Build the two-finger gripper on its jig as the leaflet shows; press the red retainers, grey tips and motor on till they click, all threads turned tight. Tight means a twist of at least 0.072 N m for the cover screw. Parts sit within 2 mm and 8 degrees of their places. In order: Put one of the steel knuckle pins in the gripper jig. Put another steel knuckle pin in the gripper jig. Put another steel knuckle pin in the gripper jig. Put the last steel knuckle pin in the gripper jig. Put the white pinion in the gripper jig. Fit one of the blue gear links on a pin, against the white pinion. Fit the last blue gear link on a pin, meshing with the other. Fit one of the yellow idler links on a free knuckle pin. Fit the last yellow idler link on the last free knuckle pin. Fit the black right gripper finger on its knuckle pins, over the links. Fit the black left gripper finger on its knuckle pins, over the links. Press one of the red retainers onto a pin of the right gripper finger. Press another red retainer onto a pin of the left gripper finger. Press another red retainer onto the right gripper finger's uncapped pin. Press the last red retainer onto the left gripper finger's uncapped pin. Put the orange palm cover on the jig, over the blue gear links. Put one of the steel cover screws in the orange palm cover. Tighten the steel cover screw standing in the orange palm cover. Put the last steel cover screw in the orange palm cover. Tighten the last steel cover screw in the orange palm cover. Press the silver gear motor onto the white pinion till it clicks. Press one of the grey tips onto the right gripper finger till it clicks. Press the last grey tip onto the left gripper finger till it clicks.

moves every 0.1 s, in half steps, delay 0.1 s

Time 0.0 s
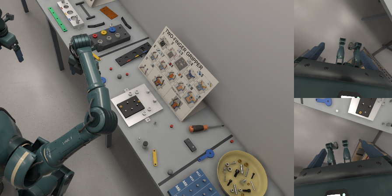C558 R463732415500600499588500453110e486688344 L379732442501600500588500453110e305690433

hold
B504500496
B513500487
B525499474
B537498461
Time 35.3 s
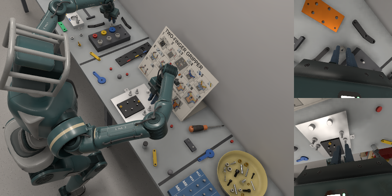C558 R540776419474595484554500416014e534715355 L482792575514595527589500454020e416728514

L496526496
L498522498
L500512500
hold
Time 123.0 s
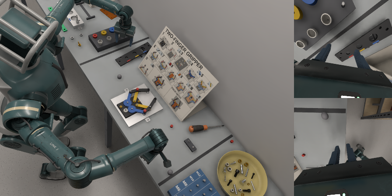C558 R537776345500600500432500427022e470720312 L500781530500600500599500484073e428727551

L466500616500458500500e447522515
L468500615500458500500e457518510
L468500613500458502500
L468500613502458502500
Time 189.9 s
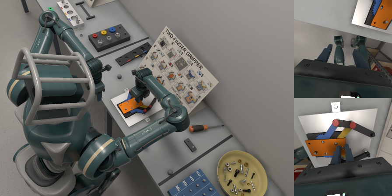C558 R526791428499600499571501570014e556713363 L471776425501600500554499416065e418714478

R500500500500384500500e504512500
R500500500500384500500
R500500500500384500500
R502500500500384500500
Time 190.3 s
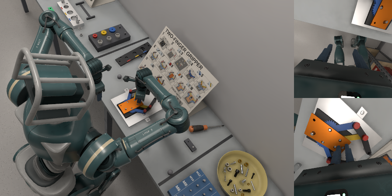C558 R526791428500600499492501600014e557716363 L471776425501600500554499416065e418714478

R502500500502382500500
R500500500502382500500
R498500500500384500500e502506500
R500500500500384498500
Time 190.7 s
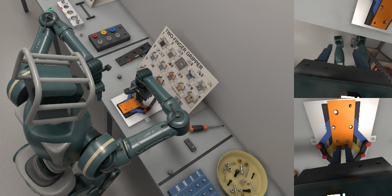C558 R526791428500600499417500556014e558719362 L471776425501600500554499416065e418714478

R500500500502384500500
R500500500500384500500
R502500500500384500500
R500500500500382500500
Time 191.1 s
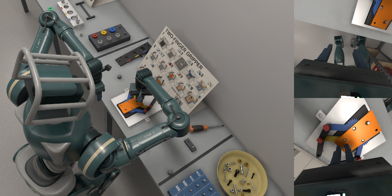C558 R526791428500600500404500471014e559722361 L471776425501600500554499416065e418714478

R500500500500382500500e502506498
R498500500500384500500
R500500500500384500500
R500500500500384500500
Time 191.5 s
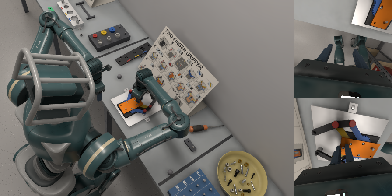C558 R526791428499600500462499407014e559724361 L471776425501600500554499416065e418714478

R500500500500384500500
R500500500500382500500e500506502
R500502500500382500500
R500500500500384500500
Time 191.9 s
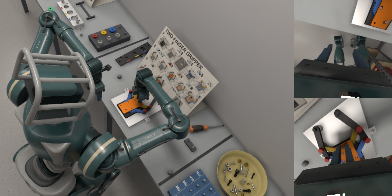C558 R526791428499600499558500418014e560726361 L471776425501600500554499416065e418714478

R500500500500384500500
R500500500500392500494e500500500
R500500500500432500500
R500500500500476500500
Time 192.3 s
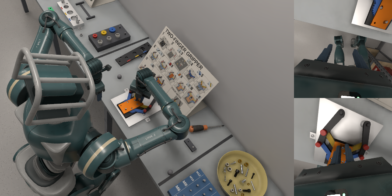C558 R526791428499600499597501475009e560727361 L471776425501600500554499416065e418714478

hold
R500500500500508500497
R500500500500550500500
R500500500500594500500
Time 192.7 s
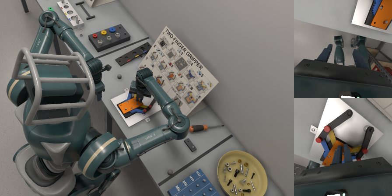C558 R526791428499600499596501472008e560727361 L471776425501600500554499416065e418714478

R500500500500614500500
R500500500500616500500e498488500
R500500500500616500500
R500500500500616500500
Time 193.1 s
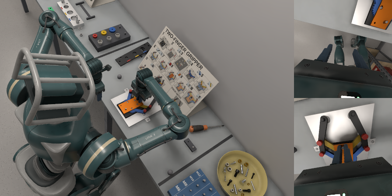C558 R526791428499600500543500410008e560725361 L471776425501600500554499416065e418714478

R500500500500616500500
R500500500500616500500
R500500502500618500500e498486500
R500500502500618500500
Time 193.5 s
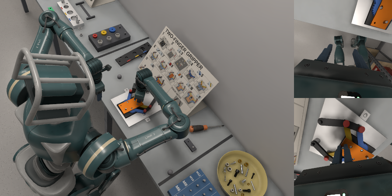C558 R526791428499600500457500410008e559724361 L471776425501600500554499416065e418714478

R500500502500616500500
R500500502500616500500
R500500502500616500500e496482500
R502498502500616500500
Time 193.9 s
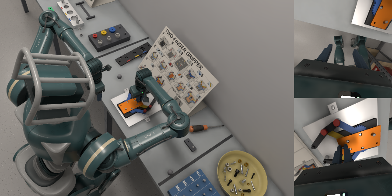C558 R526791428500600499403500477008e558721362 L471776425501600500554499416065e418714478

R502498502500616500500
R502498502502618500500
R502498502502618500500
R502498502500616500500
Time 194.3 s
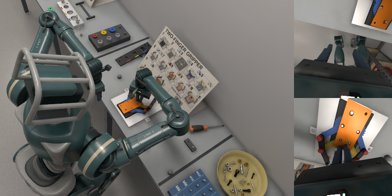C558 R526791428500600499421500561008e558719362 L471776425501600500554499416065e418714478

R502498502500616500500e492480505
R502498502500616498500
R502498500500616498500
R502498500500618500500
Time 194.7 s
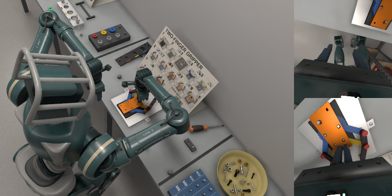C558 R526791428500600499497501600008e557715363 L471776425501600500554499416065e418714478

R502498500500618500500
R502498500500608500506e492480503
R502498500500566500500
R500498500498524500500
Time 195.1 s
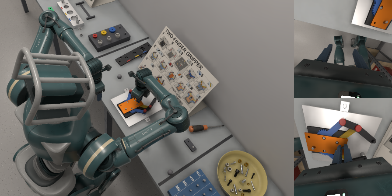C558 R526791428499600499571501571014e555712363 L471776425501600500554499416065e418714478

hold
hold
hold
R500500500502450500500
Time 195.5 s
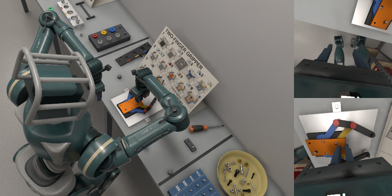C558 R526791428499600498574502567014e555712363 L471776425501600500554499416065e418714478

R500500500502402500500
R502502500500386500500
R500502500500384500500
R500500500500384500500
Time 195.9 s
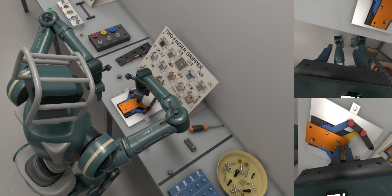C558 R526791428499600499513501599014e557716363 L471776425501600500554499416065e418714478

R500500500500384498500
R500500500502384498500e502508500
R500500500500384500500
R500498500500384500500
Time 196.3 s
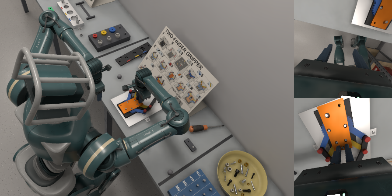C558 R526791428500600499432501573014e558719362 L471776425501600500554499416065e418714478

R500500500500384500500
R500500500500384500500
R500500500500384500500
R500500500500384500500e502506498
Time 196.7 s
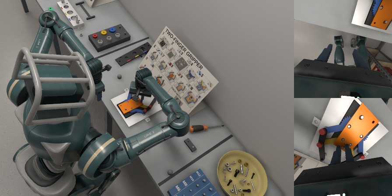C558 R526791428500600500400500493014e559722362 L471776425501600500554499416065e418714478

R500502500500384500500
R500500500500384500500
R502500500500384500500
R500500500500384500500
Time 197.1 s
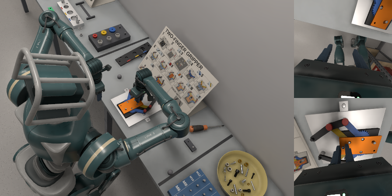C558 R526791428500600500442500419014e559724361 L471776425501600500554499416065e418714478

R500500500500384500500e502504498
R500500500500384500500
R500500500500386500500
R500500500500384500500
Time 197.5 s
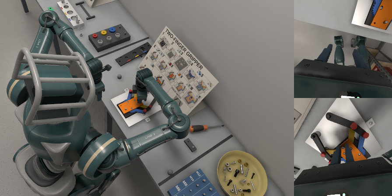C558 R526791428499600500526500403014e560726361 L471776425501600500554499416065e418714478

R500500500500384500500
R500500500500384500500
R500500500500392500486e500500500
R500500500500434500500
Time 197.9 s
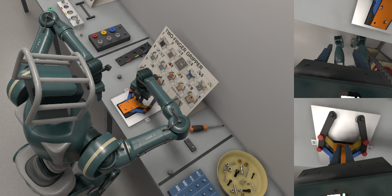C558 R526791428499600499591501458014e560727361 L471776425501600500554499416065e418714478

R500500500500476500500
hold
hold
hold
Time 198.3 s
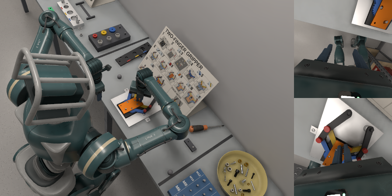C558 R526791428498600499597501478008e560727361 L471776425501600500554499416065e418714478

R500500500500550500500
R500500500500600500500
R500500500500616500500
R500500500498614500500e498486500
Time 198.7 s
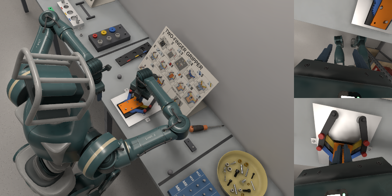C558 R526791428499600500568501427008e560727361 L471776425501600500554499416065e418714478

R500500500498614500500
R500500500500616500500
R500500500500616500500
R500500500500616500500
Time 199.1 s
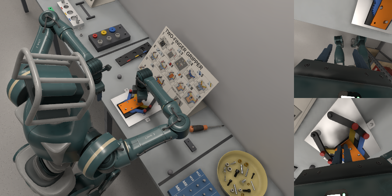C558 R526791428499600500487500401008e560725361 L471776425501600500554499416065e418714478

R500500502500614500500
R500500502500614500500e496486502
R500500502500616500500
R500500502500612500500
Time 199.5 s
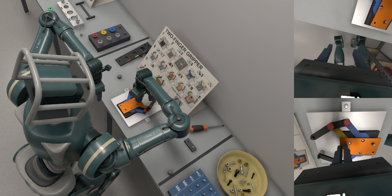C558 R526791428499600500416499446008e559723361 L471776425501600500554499416065e418714478

R500500500500454500500
hold
hold
hold
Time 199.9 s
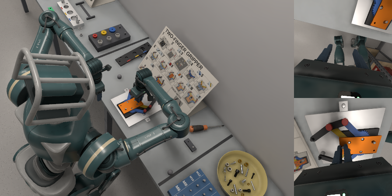C558 R526791428499600500428499430008e559724361 L471776425501600500554499416065e418714478

hold
R500500500500538500500
R500500500500576500500
R500500500500588500500e496486502
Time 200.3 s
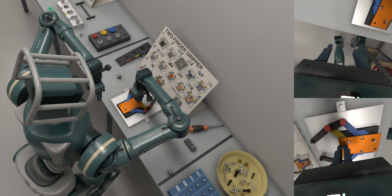C558 R526791428499600500408499460008e559723361 L471776425501600500554499416065e418714478

R500500500500584500500
R500500500500562500500
R500500500500536500500
R500500500500524500500
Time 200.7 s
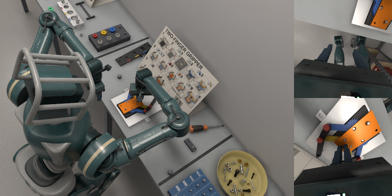C558 R526791428500600500400500500008e559721361 L471776425501600500554499416065e418714478

R500500500500522500500
R500500500500514500500
hold
hold
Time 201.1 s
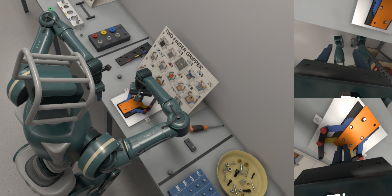C558 R526791428500600500400500508007e559721362 L471776425501600500554499416065e418714478

R500500500500534500500
R500500500500568500500
R500500500500578500500
R500500500500574500500e496484500
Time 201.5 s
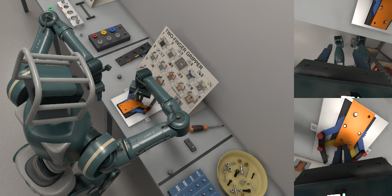C558 R526791428500600500414500552008e558720362 L471776425501600500554499416065e418714478

R500500500500546500500
R500500500500516500510
R500500500500502500508
hold
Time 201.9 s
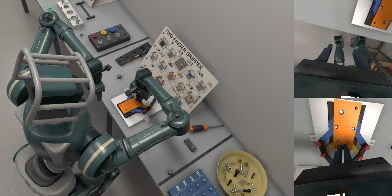C558 R526791428500600500422500563008e558719362 L471776425501600500554499416065e418714478

hold
hold
hold
hold
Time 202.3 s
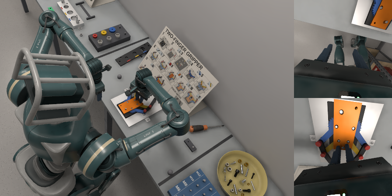C558 R526791428500600500422500563016e558719362 L471776425501600500554499416065e418714478

hold
R500486500
R504472498
R515468489
R530476473
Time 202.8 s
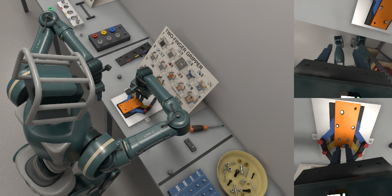C558 R527786427500600500422500563016e558717360 L471776425501600500554499416065e418714478

R554488451500502500500
R574496433500502500506
R585500424498502500500
R587500422498502500500
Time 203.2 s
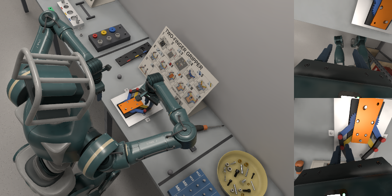C558 R545784411499600499423500564022e564718342 L471776425501600500554499416065e418714478

R589500422
R589500422500502500500e506514407
R587500422e498510414
R587500420498502498500
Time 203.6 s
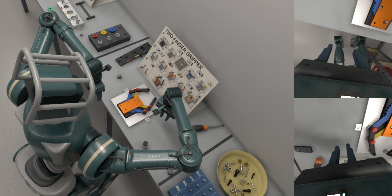C558 R562784396499600500424499565022e565721322 L471776425501600500554499416065e418714478

R587502420498504498500
R589502422
R587500424
R582500426498502500500
